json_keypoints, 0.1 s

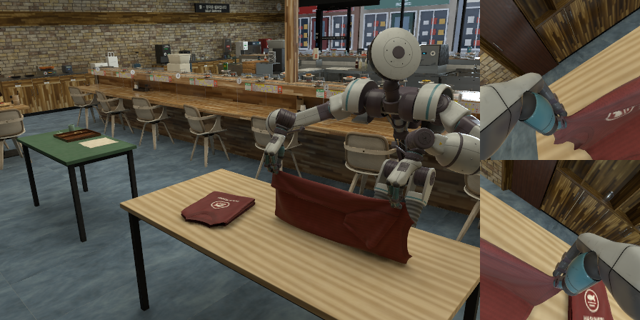R 630 -305 273, -7 0 -100, 100 0 -7, 0, tips 22 47 153, 31 64 155, 7 63 154. L 630 294 273, -7 -1 -100, -100 1 7, 0, tips 21 -45 154, 30 -64 155, 7 -62 154. Base. Camera 2020 898 909, -66 -69 -30, -71 70 -4
{"right": {"points": [638.0, -305.0, 393.1, 620.1, -305.1, 274.1, 640.0, -305.2, 272.7], "thumb": [21.6, 46.7, 153.3], "index": [30.6, 64.0, 155.0], "middle": [7.2, 62.8, 153.8]}, "left": {"points": [638.7, 294.7, 392.2, 620.1, 293.8, 273.3, 640.0, 293.6, 271.8], "thumb": [20.9, -44.6, 154.1], "index": [30.4, -63.6, 155.3], "middle": [7.2, -62.5, 154.0]}, "base": [0.0, 0.0, 0.000]}

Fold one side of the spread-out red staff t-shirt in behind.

{"right": {"points": [655.4, -306.3, 380.0, 635.3, -305.6, 261.3, 655.2, -305.9, 259.6], "thumb": [25.9, 84.0, 135.5], "index": [28.1, 38.5, 142.4], "middle": [7.1, 51.6, 147.7]}, "left": {"points": [659.0, 294.0, 378.1, 638.2, 293.9, 259.5, 658.1, 293.6, 257.7], "thumb": [25.7, -85.7, 135.1], "index": [27.9, -35.1, 141.4], "middle": [7.1, -50.7, 147.7]}, "base": [0.1, 0.0, 0.000]}
